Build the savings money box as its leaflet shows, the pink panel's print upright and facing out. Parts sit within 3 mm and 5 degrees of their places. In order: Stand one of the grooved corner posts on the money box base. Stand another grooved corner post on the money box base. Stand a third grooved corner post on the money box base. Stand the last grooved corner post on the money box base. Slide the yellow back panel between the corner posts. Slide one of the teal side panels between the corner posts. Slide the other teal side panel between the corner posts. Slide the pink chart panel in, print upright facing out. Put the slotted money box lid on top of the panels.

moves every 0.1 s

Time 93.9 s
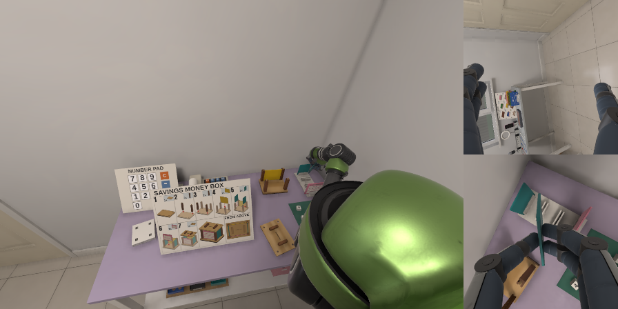C540 R609660418523588543572514432000t500492645i512508646m488508646e568647316 L342660243415544529542590485126t500575645i512426647m488426647e451664206 E465540

R471497484502458463500
R471497483502460461500
R471497483501461460500
R470497484499462460500
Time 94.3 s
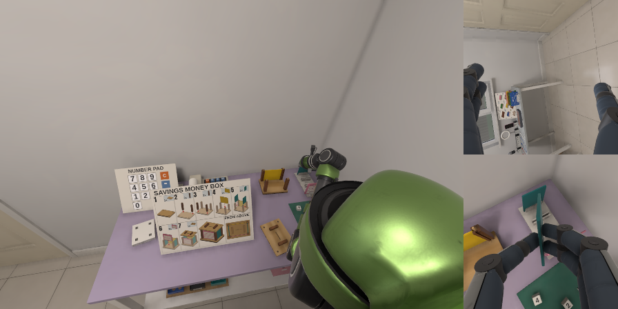C540 R600659413536573558593477471000t500492645i512508646m488508646e561653309 L342660243415544529542590485126t500575645i512426647m488426647e451664206 E465540

R470497485495462460500
R469497486491462461500
R469496488488462461500
R469496490487462461500
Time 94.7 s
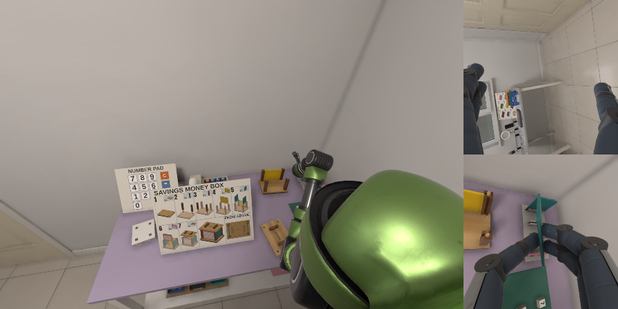C540 R590658410539562568577437513000t500492645i512508646m488508646e554656305 L342660243415544529542590485126t500575645i512426647m488426647e451664206 E465540

R469496493487462461500
R469497496487462461500
R469496499488462461500
R469496502489461461500
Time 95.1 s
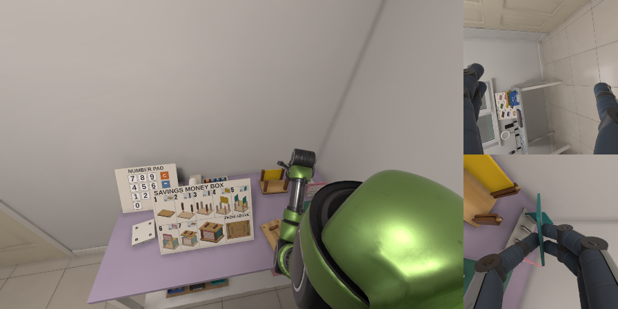C540 R580657409534555576530417547000t500492645i512508646m488508646e549657305 L342660243415544529542590485126t500575645i512426647m488426647e451664206 E465540

R469496505490461460500
R469496507490462460500
R470496510488462462500
R470495512484462463500
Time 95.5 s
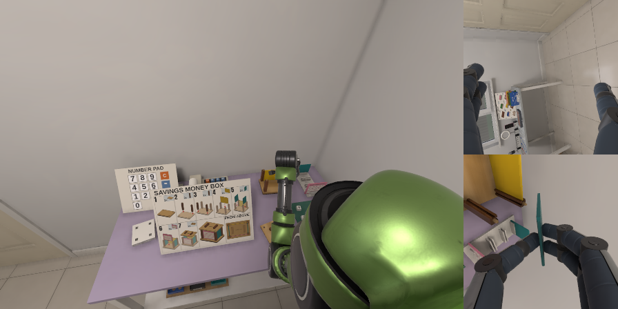C540 R570656412523553582471423557000t500492645i512508646m488508646e544658303 L342660243415544529542590485126t500575645i512426647m488426647e451664206 E465540

R472495513480462465500
R472495514478461466500
R473495513477460468500
R473495513478459469500
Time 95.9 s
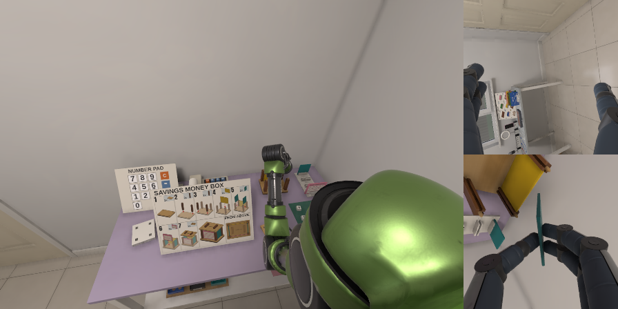C540 R560654416510565575423457548000t500492645i512508646m488508646e540656309 L342660243415544529542590485126t500575645i512426647m488426647e451664206 E465540

R474495513479458470500
R474496513480457472500
R476499512477459476500
R480503511473463481500
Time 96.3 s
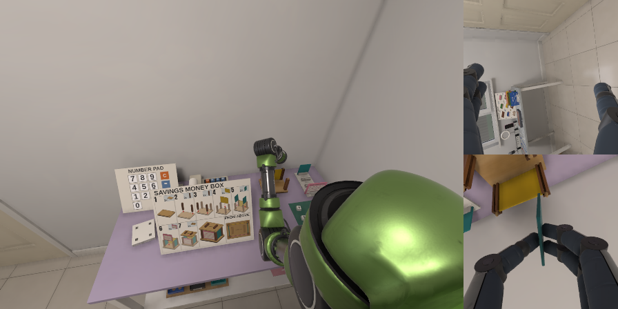C540 R552654421500581559401492511000t500492645i512508646m488508646e538653315 L342660243415544529542590485126t500575645i512426647m488426647e452664206 E465540

R485507509468472487500
R490510507466480492500
R495510504468489496500
R498509502474494498500
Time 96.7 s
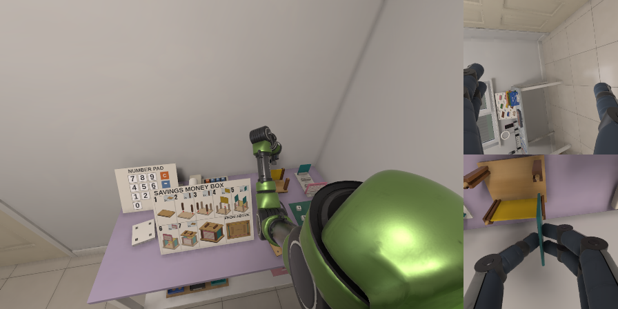C540 R549658422499597526401502490000t500492645i512508646m488508646e536645327 L342660243415544529542590485126t500575645i512426647m488426647e452664205 E465540

R499506500483498499500
hold
hold
hold
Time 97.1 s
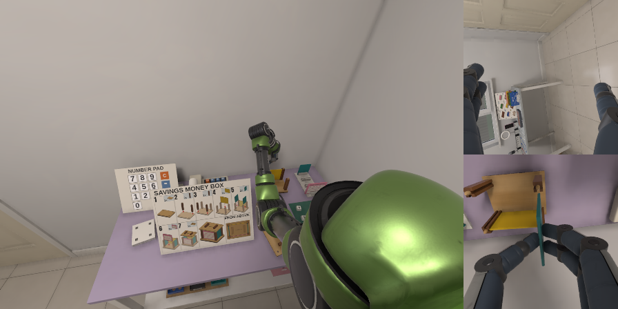C540 R548659422499599515401501488000t500492645i512508646m488508646e536640333 L342660243415544529542590485126t500575645i512426647m488426647e452664205 E465540

hold
R501501499500500500500
R502504499
R502506499499500501500
R502506499
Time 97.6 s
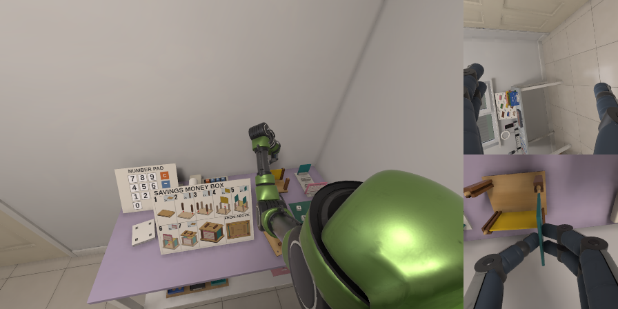C540 R549661422499599515401501488000t500492645i512508646m488508646e536640333 L342660243415544529542590485126t500575645i512426647m488426647e452664205 E465540

R501504499
hold
hold
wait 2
R500501498
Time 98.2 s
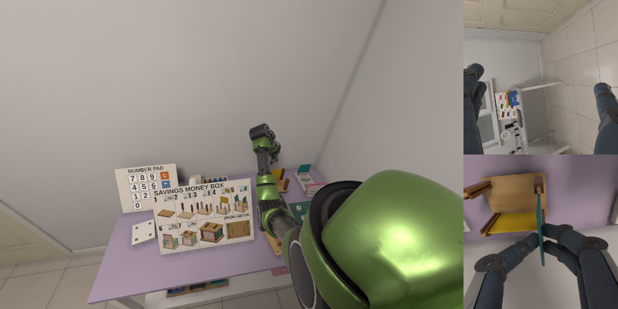C540 R549662422499599514401500488000t500492645i512508646m488508646e536640333 L342660243415544529542590485126t500575645i512426647m488426647e452664205 E465540

R500503498
R500504498
R500505499
R500505499
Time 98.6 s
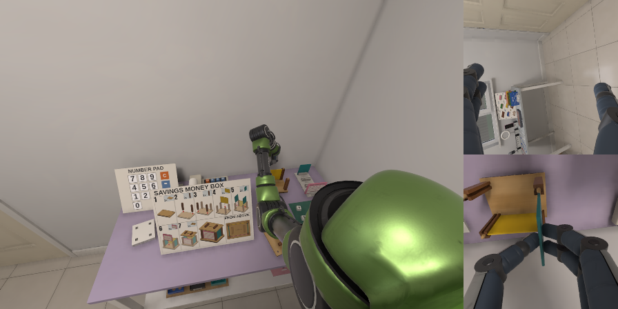C540 R549663422499599514401500489000t500492645i512508646m488508646e536641332 L342660243415544529542590485126t500575645i512426647m488426647e452664205 E465540

R500505499
R501505499
R501504499
R501503499
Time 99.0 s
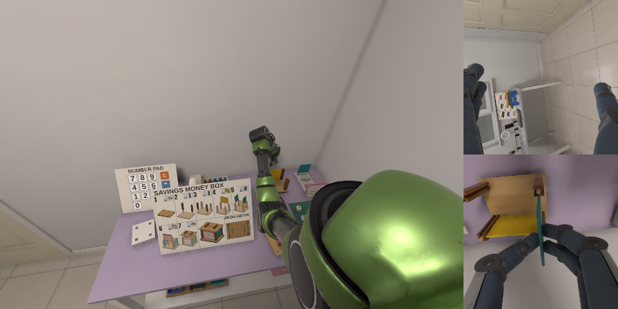C540 R549665422499599514401500488000t500492645i512508646m488508646e536641332 L342660243415544529542590485126t500575645i512426647m488426647e452664205 E465540

R500501499
hold
hold
R500504499
R500509498
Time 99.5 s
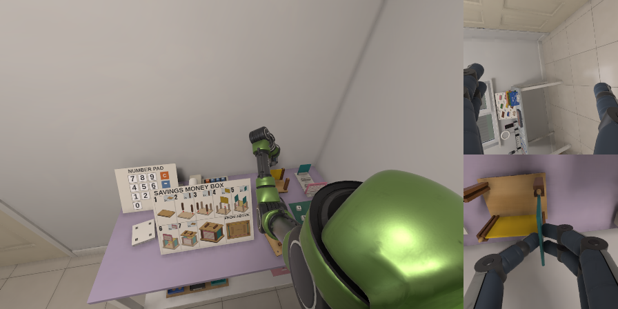C540 R549666422499599514401500488000t500492645i512508646m488508646e536641331 L342660243415544529542590485126t500575645i512426647m488426647e452664205 E465540

R500515498
R500519499
R500523499
R500527499
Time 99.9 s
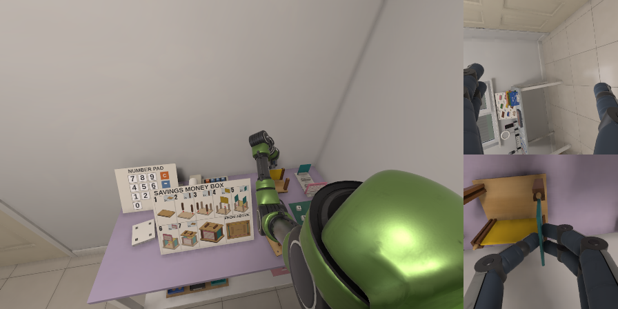C540 R549672422499599514401500488000t500492645i512508646m488508646e536643330 L342660243415544529542590485126t500575645i512426647m488426647e452664205 E465540

R500528498
R500526499
R500522499
R500519499
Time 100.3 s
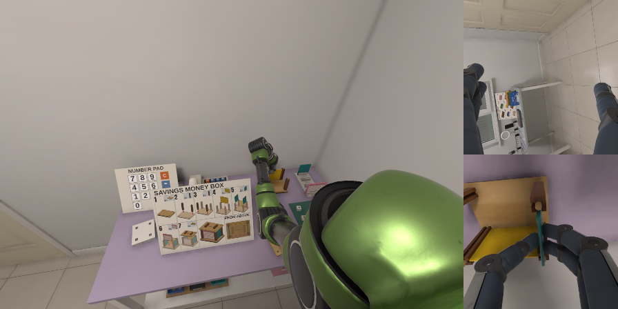C540 R549681422499599514401500489000t500492645i512508646m488508646e537644328 L342660243415544529542590485126t500575645i512426647m488426647e452664205 E465540

R500515498
R500511498
R500506499
hold
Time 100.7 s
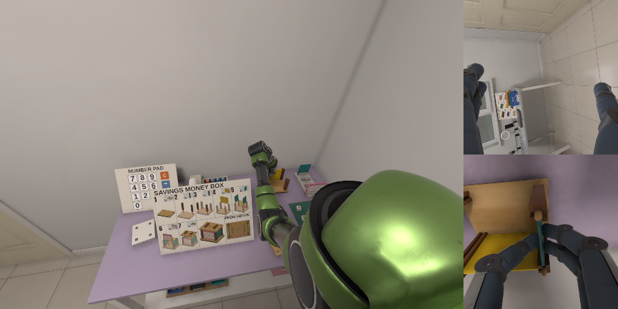C540 R549685422499599514401500489000t500492645i512508646m488508646e537645327 L342660243415544529542590485126t500575645i512426647m488426647e452664205 E465540

R500500499
R500500499
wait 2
Rt500501499i500498499m500498499
Rt500499500i500499500m500499500
Rt500499500i500501500m500501500
R501498499t500498500i500503500m500503500
R502489501500502500500t500497500i500504500m500504500
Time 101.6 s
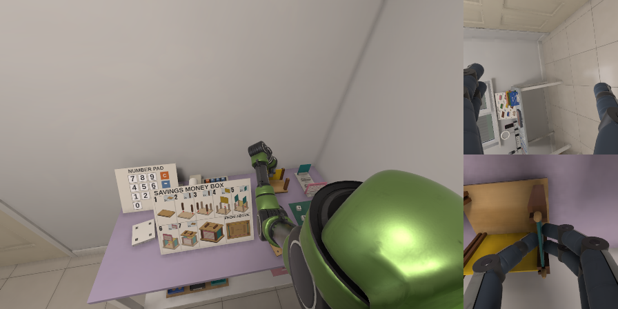C540 R549686422499599514401500488003t500490645i512510646m488510646e537645327 L342660243415544529542590485126t500575645i512426647m488426647e452664206 E465540

R504478502501505500500t500491500i500509500m500509500
R507470503505515499500i500507500m500507500
R510468503511525499500
R514471504520534500500i500502501
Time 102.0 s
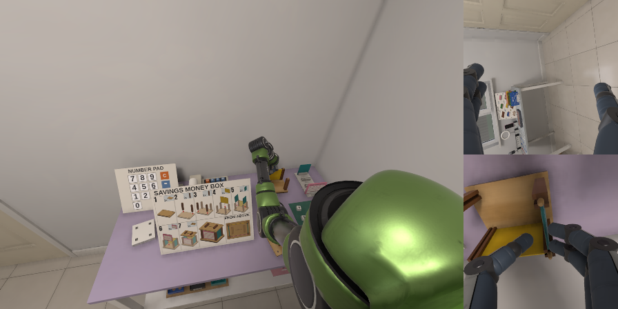C540 R551678423501598519400501502018t500482646i512517646m488517646e537643329 L342660243415544529542590485126t500575645i512426647m488426647e452664205 E465540

R516476505528539502500t500499500m500501501
R520483506531543505500
R523490507531545509500
R526495508530546514500
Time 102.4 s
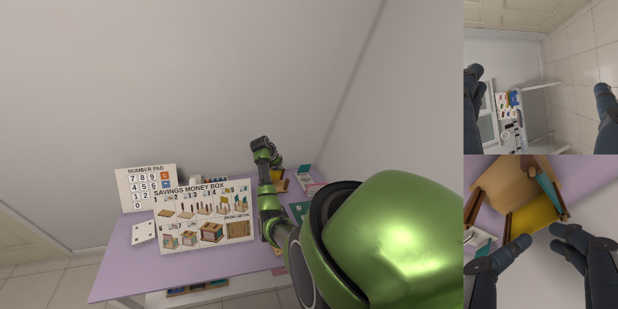C540 R557672426512588546411489545020t500481646i512518647m488518647e538646326 L342660243415544529542590485126t500575645i512426647m488426647e452664205 E465540

R527500509529545518500
R527502508528544523500
R526501509526542527500
R527499508523541532500
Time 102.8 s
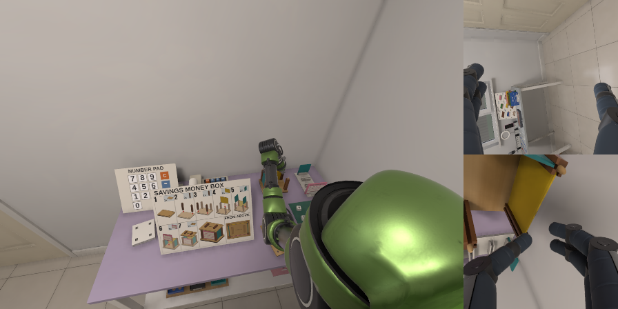C540 R565672430521574564448453571020t500481646i512518647m488518647e542647324 L342660243415544529542590485126t500575645i512426647m488426647e452664205 E465540

R527497509520539535500
R527495509516537539500
R527493510513536541500
R527491509508535544500
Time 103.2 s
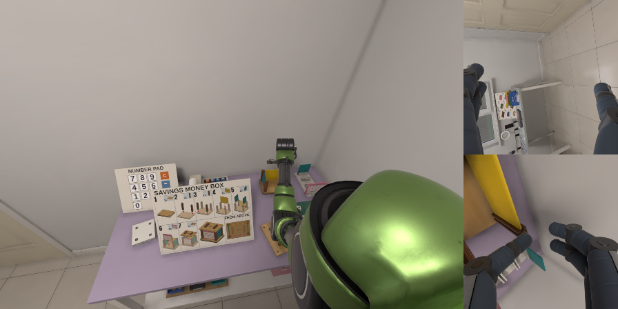C540 R574671433520569569505429570020t500481646i512518647m488518647e549645326 L342660243415544529542590485126t500575645i512426647m488426647e452664205 E465540

R526490509504534545500
R525489509499533545500
R524488509495533545500
R524488509490534543500
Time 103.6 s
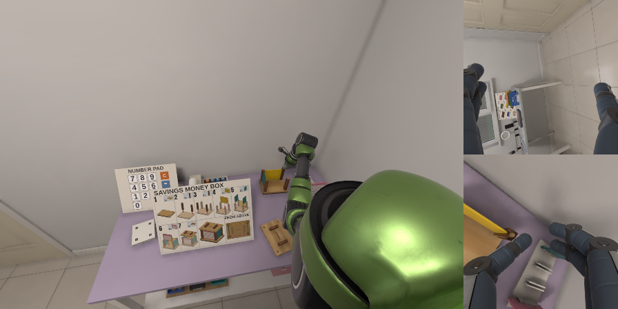C540 R582668437510576564563445555020t500481646i512518647m488518647e561638332 L342660243415544529542590485126t500575645i512426647m488426647e451664205 E465540

R523489509486536542500
R523490509484537540500
R523491509483539537500
R524494509483541534500
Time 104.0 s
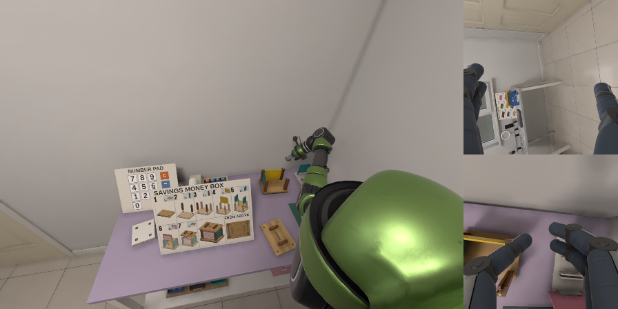C540 R589666440496587549596489526020t500481646i512518647m488518647e572625339 L342660243415544529542590485126t500575645i512426647m488426647e451664205 E465540

R524496509483544531500
R524500509485546528500
R525503509486549524500
R525507509487551520500
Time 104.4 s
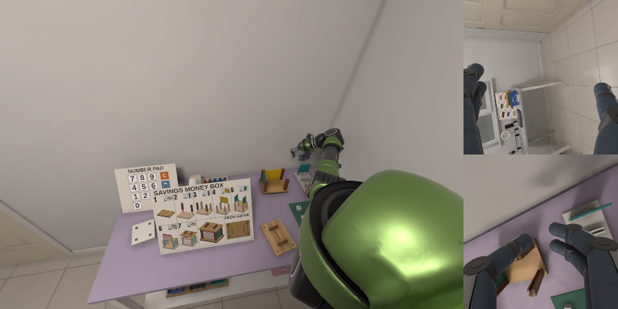C540 R597666443488592537594522475020t500481646i512518647m488518647e579615342 L342660243415544529542590485126t500575645i512426647m488426647e451664205 E465540

R526511509488552516500
R526516509491554512500
R525519508494554508500
R524521506497550505500
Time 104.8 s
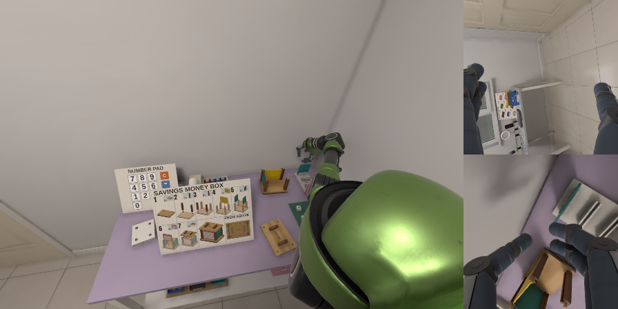C540 R606671446493595531559529425020t500481646i512518647m488518647e578618340 L342660243415544529542590485126t500575645i512426647m488426647e451664205 E465540

R523521504501544501500
R521520499502534499500
R518519496502525498500
R512513495
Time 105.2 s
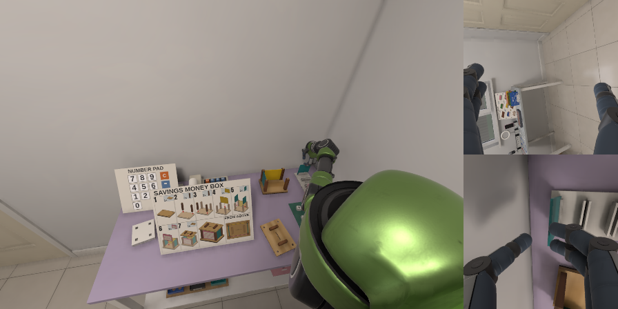C540 R613678447504595531522530407020t500481646i512518647m488518647e575626337 L342660243415544529542590485126t500575645i512426647m488426647e451664205 E465540

R506507496501507499500
hold
hold
hold
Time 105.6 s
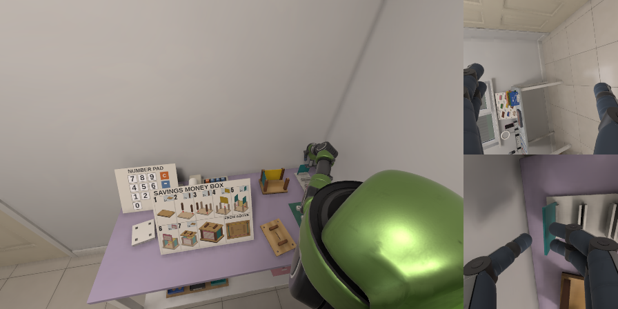C540 R615680447507595532516530406020t500481646i512518647m488518647e574628336 L342660243415544529542590485126t500575645i512426647m488426647e451664205 E465540

R499504498500500499500
R499510497
R499516497
R500517498
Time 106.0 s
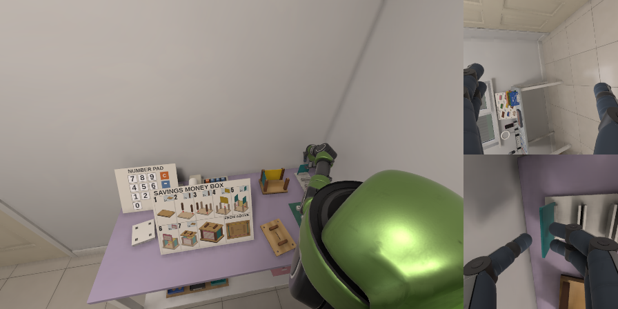C540 R615683446508595532516530406020t500481646i512518647m488518647e574628336 L342660243415544529542590485126t500575645i512426647m488426647e451664205 E465540

R500515498
R500512499
R500507498
hold
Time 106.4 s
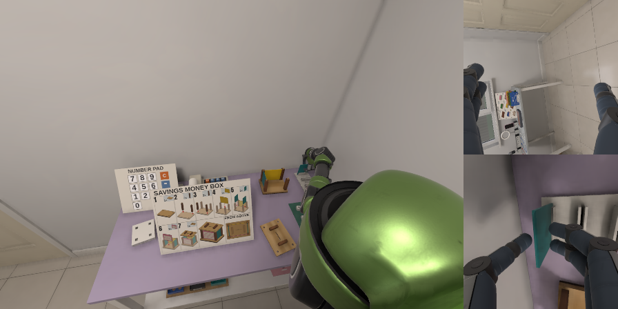C540 R615688446508595532516530406020t500481646i512518647m488518647e574627336 L342660243415544529542590485126t500575645i512426647m488426647e451664205 E465540

hold
hold
hold
Rt500507500i500494499m500493499
hold
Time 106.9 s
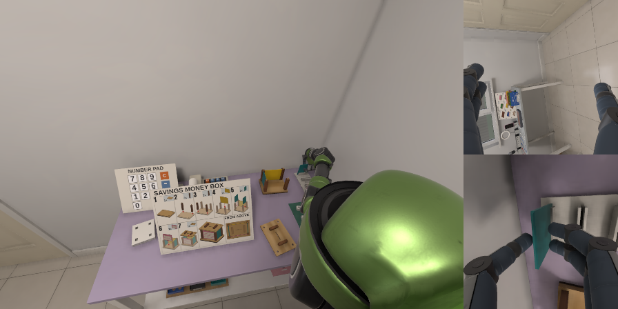C540 R615688446508595532516530406015t500484646i512516647m488515647e574627336 L342660243415544529542590485126t500575645i512426647m488426647e451664205 E465540

Rt500507500i500494499m500493499
Rt500508499i500494499m500493499
Rt500507499i500494499m500493499
Ri500494499m500494499
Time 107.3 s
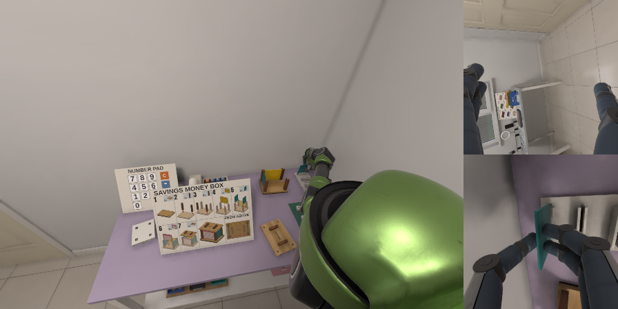C540 R615688446508595532516530406002t500491646i512510646m488509646e574627336 L342660243415544529542590485126t500575645i512426647m488426647e451664205 E465540

Rt500506498i500493498m500492497
Rt500509496i500493498m500491496
Rt500512494i500492497m500491496
Rt500513494i500491496m500491496
hold
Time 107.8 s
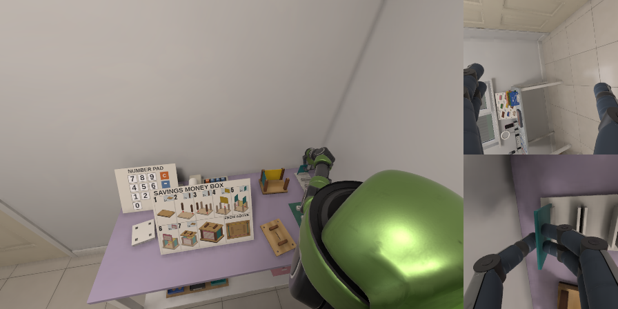C540 R615688446508595532516530406000t500491645i512508646m488508646e574627336 L342660243415544529542590485126t500575645i512426647m488426647e451664205 E465540

hold
R500494499
R500489499
R500483499
R499481499
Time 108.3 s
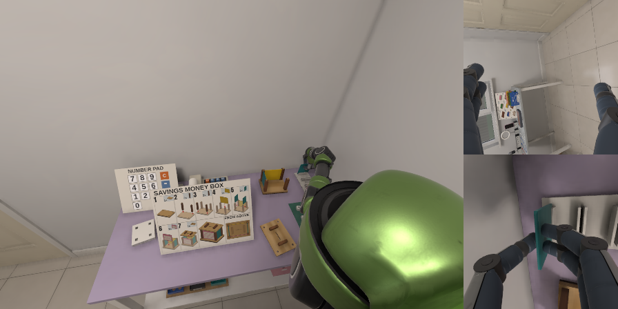C540 R615686446508595532516530406000t500491645i512508646m488508646e574628336 L342660243415544529542590485126t500575645i512426647m488426647e451664205 E465540

R499481499
R499483499
R500487499
hold
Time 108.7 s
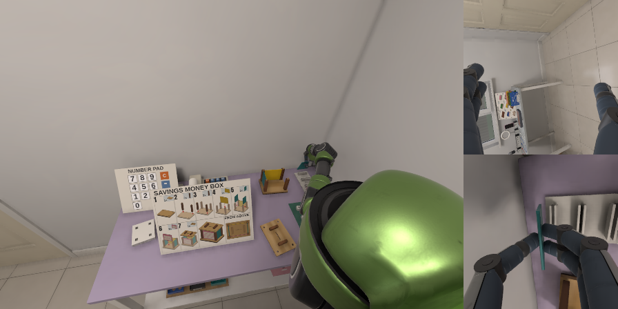C540 R615680446508595532516530406000t500492645i512508646m488508646e574628335 L342660243415544529542590485126t500575645i512426647m488426647e451664205 E465540

hold
hold
hold
R492496496500496500500
R484494494500491500500
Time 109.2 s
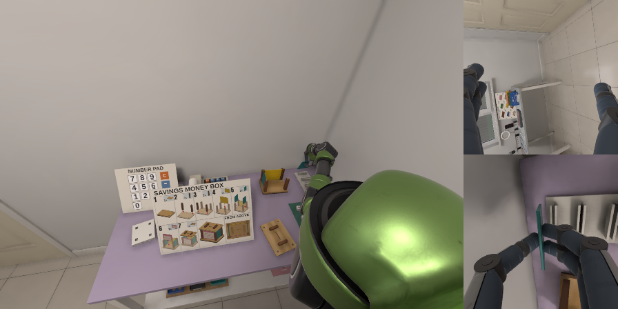C540 R615680446507595532517530406000t500492645i512508646m488508646e573628335 L342660243415544529542590485126t500575645i512426647m488426647e451664205 E465540

R480493491499479500500
R481493490499468499500
R485493489501456497500
R486493489504449494500
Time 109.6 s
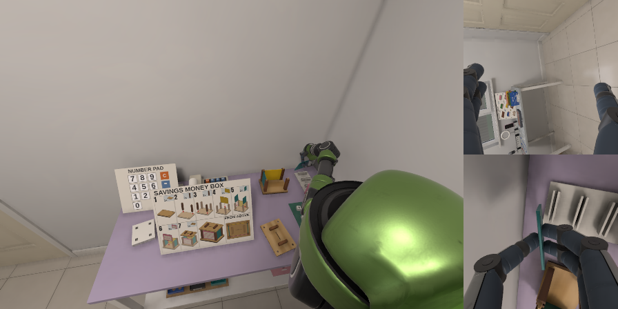C540 R609678444499595531544528415000t500492645i512508646m488508646e575628335 L342660243415544529542590485126t500575645i512426647m488426647e451664205 E465540

R487493489508446491500
R487493489511446487500
R487493489514447483500
R488494489515448480500
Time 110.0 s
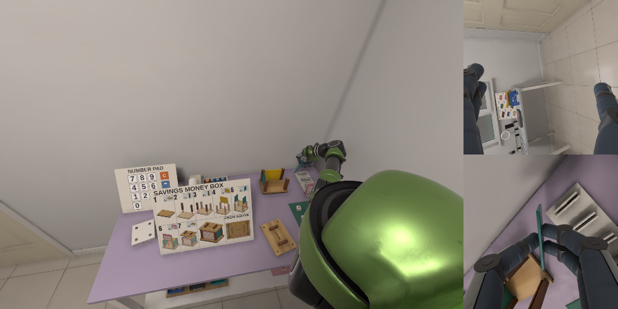C540 R604676441491592538587525459000t500492645i512508646m488508646e580620338 L342660243415544529542590485126t500575645i512426647m488426647e451664205 E465540

R488494489514449477500
R489494489513450474500
R489494490513451471500
R489495490513453468500
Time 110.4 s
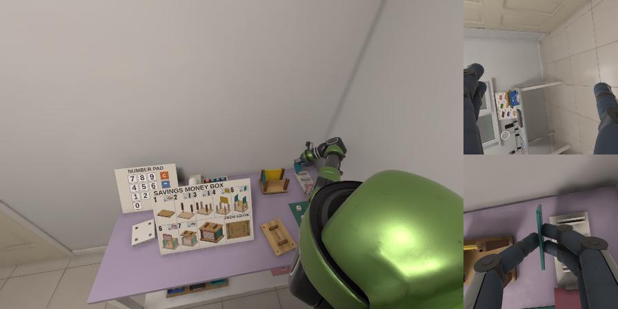C540 R601675438492588548599500515000t500492645i512508646m488508646e579620339 L342660243415544529542590485126t500575645i512426647m488426647e451664205 E465540

R489495490513456466500
R489495490513458463500
R489494490513460461500
R489494491512461459500
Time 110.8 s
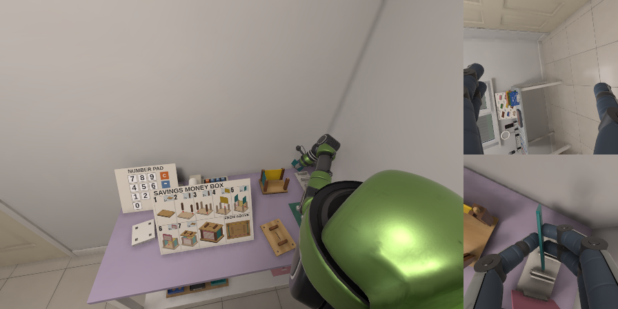C540 R598674435500581559572459556000t500492645i512508646m488508646e572629335 L342660243415544529542590485126t500575645i512426647m488426647e451664205 E465540

R489493491508462458500
R489493492503462457500
R489491492497462457500
R489491493492462458500
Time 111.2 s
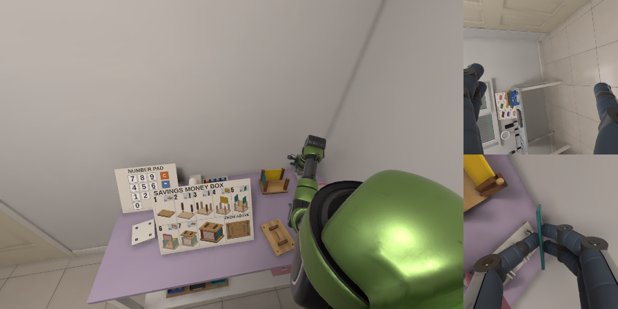C540 R595672433510574566517433572000t500492645i512508646m488508646e562638330 L342660243415544529542590485126t500575645i512426647m488426647e451664205 E465540

R489489494486461461500
R490488495481460464500
R491487496476459468500
R491487497472458472500
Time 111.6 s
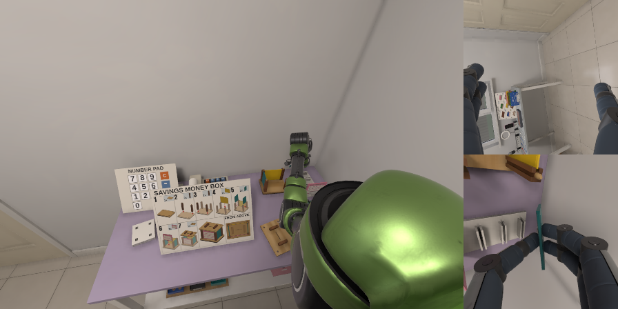C540 R592669432514580558457452577000t500492645i512508646m488508646e556639332 L342660243415544529542590485126t500575645i512426647m488426647e451664205 E465540

R491486498470457477500
R491486499468456482500
R492485499467455487500
R492485499466455492500
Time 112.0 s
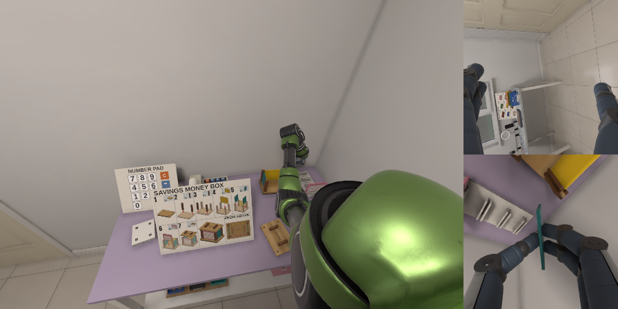C540 R589665431511594533417490554000t500492645i512508646m488508646e552632340 L342660243415544529542590485126t500575645i512426647m488426647e451664205 E465540

R492485499465456498500
R491485498464458502500
R487484495470462503500
R483485490478467504500
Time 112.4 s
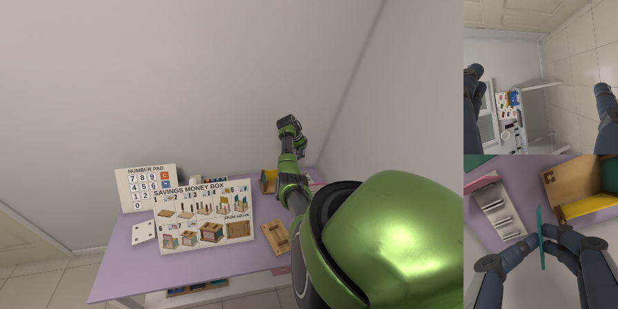C540 R586661430504600498401504510000t500492645i512508646m488508646e552620349 L342660243415544529542590485126t500575645i512426647m488426647e451664205 E465540

R480491487488477503500
R480498487495486502500
R485502490
hold
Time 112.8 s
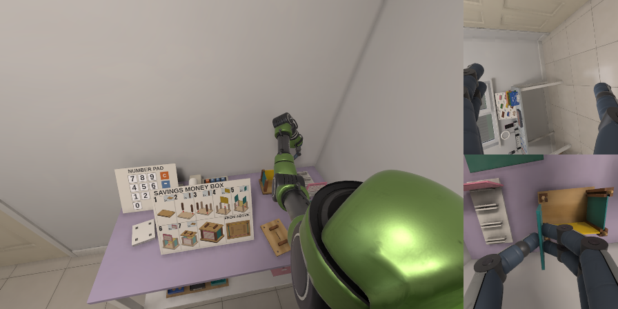C540 R579659426503599488401501489000t500492645i512508646m488508646e550623347 L342660243415544529542590485126t500575645i512426647m488426647e452664205 E465540

hold
hold
hold
R500502498
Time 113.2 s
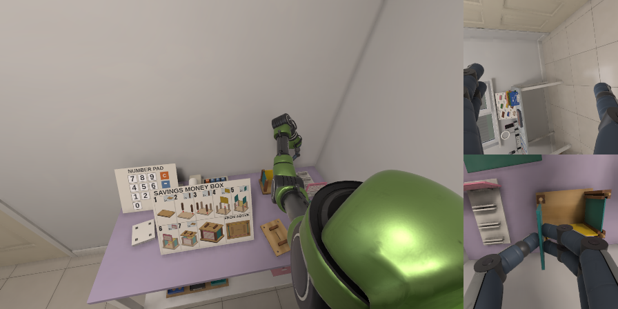C540 R579660426502599488401501488000t500492645i512508646m488508646e549623347 L342660243415544529542590485126t500575645i512426647m488426647e451664205 E465540

R500505498
R499507498
R499507498
hold
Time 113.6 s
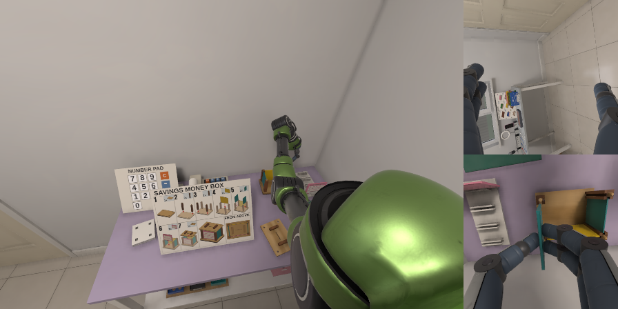C540 R579662426502599488401501489000t500492645i512508646m488508646e549624346 L342660243415544529542590485126t500575645i512426647m488426647e452664205 E465540

R500502498
hold
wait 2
R500500498
R500501498
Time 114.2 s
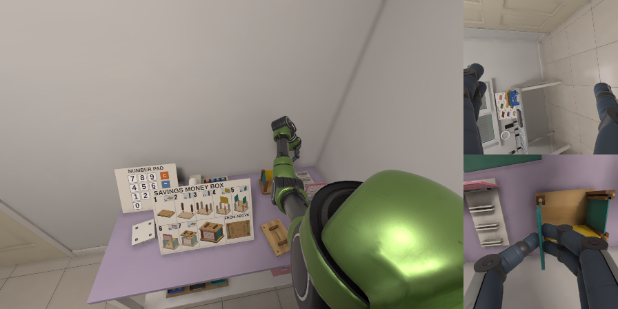C540 R579663426502599488401501488000t500492645i512508646m488508646e549624346 L342660243415544529542590485126t500575645i512426647m488426647e452664205 E465540

R500503499
R500504499
R499505499
R499505499
